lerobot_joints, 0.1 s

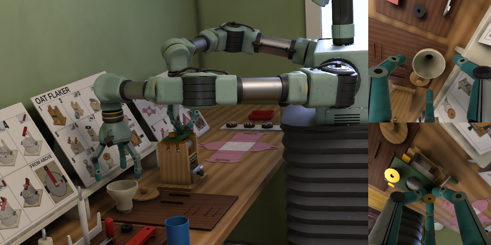R joints 105 8 -100 77 -107 104 -55, 538 5 182, 1 0 -100, -2 -100 0, 20, tips 0 -16 145, 14 6 145, -19 12 145. L joints 98 31 -101 52 -114 107 28, 645 305 133, 0 0 -100, 76 65 0, 106, tips 0 62 147, 53 -31 147, -52 -30 147. Torso joints 376. Base. Camera 17 1798 670, 27 -93 -25, -96 -25 -9
{"right_j1.pos": 105.3, "right_j2.pos": 8.4, "right_j3.pos": -99.8, "right_j4.pos": 77.2, "right_j5.pos": -106.8, "right_j6.pos": 104.0, "right_j7.pos": -54.7, "right_grip.pos": 14, "right_thumb_x.pos": 0.0, "right_thumb_y.pos": -15.9, "right_thumb_z.pos": 145.3, "right_index_x.pos": 13.9, "right_index_y.pos": 5.9, "right_index_z.pos": 145.4, "right_middle_x.pos": -19.5, "right_middle_y.pos": 12.1, "right_middle_z.pos": 145.5, "left_j1.pos": 97.6, "left_j2.pos": 30.5, "left_j3.pos": -101.1, "left_j4.pos": 52.4, "left_j5.pos": -114.3, "left_j6.pos": 106.6, "left_j7.pos": 27.8, "left_grip.pos": 75, "left_thumb_x.pos": 0.0, "left_thumb_y.pos": 61.8, "left_thumb_z.pos": 147.2, "left_index_x.pos": 52.8, "left_index_y.pos": -30.6, "left_index_z.pos": 147.1, "left_middle_x.pos": -52.4, "left_middle_y.pos": -30.1, "left_middle_z.pos": 146.8, "t1.pos": 375.5, "forward.pos": 0.0, "left.pos": 0.0, "turn_left.pos": 0.0}

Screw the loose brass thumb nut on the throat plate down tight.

{"right_j1.pos": 105.2, "right_j2.pos": 8.8, "right_j3.pos": -99.4, "right_j4.pos": 78.1, "right_j5.pos": -106.6, "right_j6.pos": 104.0, "right_j7.pos": -53.1, "right_grip.pos": 17, "right_thumb_x.pos": 0.0, "right_thumb_y.pos": -18.9, "right_thumb_z.pos": 145.3, "right_index_x.pos": 14.9, "right_index_y.pos": 7.9, "right_index_z.pos": 145.4, "right_middle_x.pos": -22.5, "right_middle_y.pos": 14.1, "right_middle_z.pos": 145.5, "left_j1.pos": 97.6, "left_j2.pos": 30.6, "left_j3.pos": -101.1, "left_j4.pos": 52.6, "left_j5.pos": -114.3, "left_j6.pos": 106.6, "left_j7.pos": 27.9, "left_grip.pos": 75, "left_thumb_x.pos": 0.0, "left_thumb_y.pos": 61.7, "left_thumb_z.pos": 147.2, "left_index_x.pos": 53.1, "left_index_y.pos": -30.9, "left_index_z.pos": 147.0, "left_middle_x.pos": -52.7, "left_middle_y.pos": -30.2, "left_middle_z.pos": 146.8, "t1.pos": 375.5, "forward.pos": 0.0, "left.pos": 0.1, "turn_left.pos": 0.0}
